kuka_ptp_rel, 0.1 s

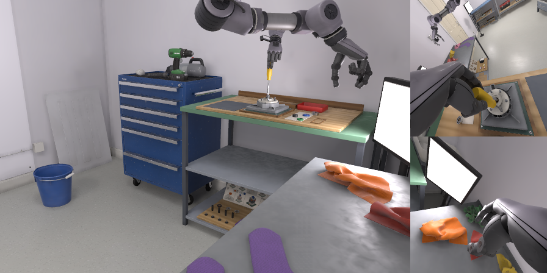R joints -21 28 114 11 -56 26, 381 -400 1121, 0 0 -100, 98 -18 0, 53, tips 15 13 124, 24 81 125, 5 81 126, -11 40 66, -27 38 59. L joints 32 29 50 53 -110 -122, 437 457 1106, -5 2 -100, 34 94 0, 21, tips 15 -25 124, 22 -61 125, 5 -62 124, -12 -43 55, -28 -40 51. Torso joints 795. Base. Camera -215 -1330 1243, 15 95 -29, 99 -15 1

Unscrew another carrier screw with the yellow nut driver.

R: PTP_REL {A1 0.04, A2 0.12, A3 -0.01, A4 0.06, A5 0.00, A6 0.05}
R: GRIP(52.9)
L: PTP_REL {A1 -6.28, A2 3.09, A3 8.05, A4 6.87, A5 7.64, A6 13.49}
L: GRIP(6.7)
